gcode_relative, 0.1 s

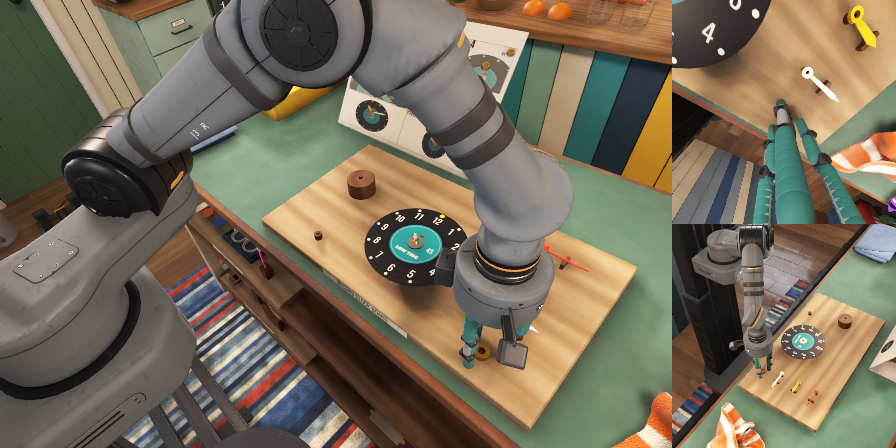R 441 -291 898, 1 0 -100, 99 -15 1, 39. Base. Camera 152 -400 1452, 41 58 -70, 72 -68 -14

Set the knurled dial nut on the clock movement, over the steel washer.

G91 G1 X0.0 Y0.0 Z0.0 A0.0 B0.0 C0.0 S0.0
